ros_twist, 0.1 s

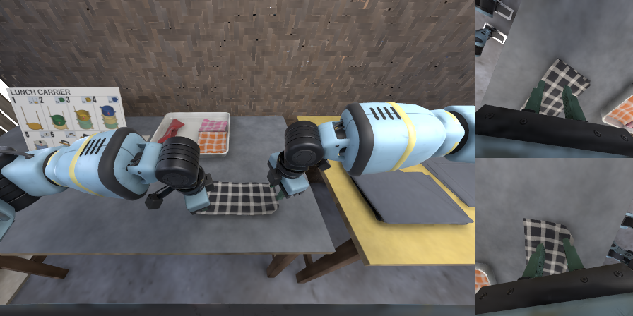R 463 -120 892, 12 5 -99, -94 -32 -13, 33. L 429 101 890, 17 -2 -98, 92 36 15, 33. Base. Head 0 46. Camera 197 0 1306, 70 0 -72, 0 -100 0

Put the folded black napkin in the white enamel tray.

right_twist: {linear: {x: 0.060, y: 0.018, z: 0.010}, angular: {x: 0.03, y: 0.26, z: 0.59}}
right_gripper: {position: 0.036}
left_twist: {linear: {x: 0.004, y: -0.043, z: 0.008}, angular: {x: -0.26, y: 0.15, z: 0.56}}
left_gripper: {position: 0.037}
cmd_vel: {linear: {x: 0.000, y: 0.000}, angular: {z: 0.00}}
head: {pan: 0.00, tilt: 0.00}
